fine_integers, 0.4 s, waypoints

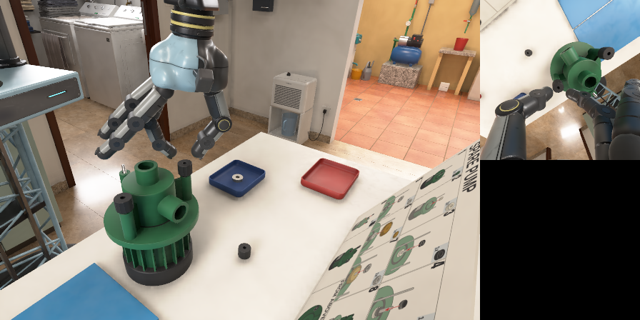R 660 -28 230, -10 -7 -99, -79 -60 13, 23, tips 0 -25 175, 30 119 162, 0 21 176, -30 122 159. Base. Camera 896 -412 467, -29 81 -51, 94 35 3
66045,-2754,23035,27114,-13510,-906,2315,0,-2533,17499,3034,11909,16194,0,2112,17636,-3034,12172,15929,0,0,0

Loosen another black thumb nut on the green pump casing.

66062,-2767,21025,27056,-13449,-920,3096,0,-2836,17552,3034,12509,15629,0,2596,17822,-3034,12548,15703,3,0,-13
